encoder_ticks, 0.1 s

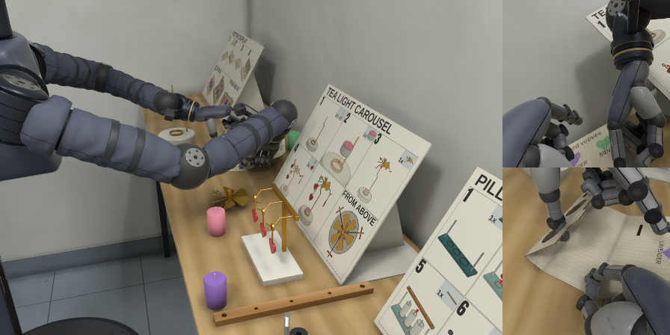R joints 60 8 -46 52 76 -88 -32, 581 -22 795, -41 -2 -91, 32 93 -16, 0, tips 33 78 95, 29 110 121, 5 40 64, -10 38 59, -22 37 55. L joints 60 46 -81 113 -1 -39 81, 588 63 864, 48 -34 -81, -75 31 -58, 68, tips 15 9 123, 15 -106 124, 6 -44 74, -10 -40 66, -22 -39 60. Torso joints 606. Base. Camera 155 -1129 1355, 34 85 -42, 93 -38 -2
2735,2141,1526,2640,2911,1045,1688,0,33,78,95,29,110,121,5,40,64,-10,38,59,-22,37,55,2732,2575,1126,3333,2040,1608,2967,68,15,9,123,15,-106,124,6,-44,74,-10,-40,66,-22,-39,60,606,0,0,2048

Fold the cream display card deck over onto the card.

2738,2132,1508,2621,2896,1037,1690,0,33,78,94,25,98,125,5,41,64,-10,38,59,-22,37,55,2743,2560,1124,3311,2055,1614,2959,67,15,8,123,15,-106,123,6,-43,73,-10,-40,65,-21,-39,59,605,0,0,2048
